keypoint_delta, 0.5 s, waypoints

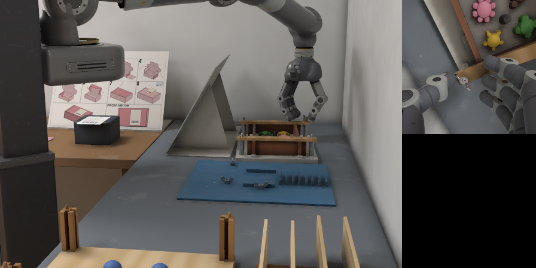R 319 357 1792, 1 100 0, -85 1 52, 38, tips 0 -32 176, 30 29 178, 0 29 178, -30 29 178. Base. Camera 453, 0 23 97, 100 1 0

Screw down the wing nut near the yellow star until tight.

R505494500496501501504501497t500500500i500499500m500500500r500500500 B500500500
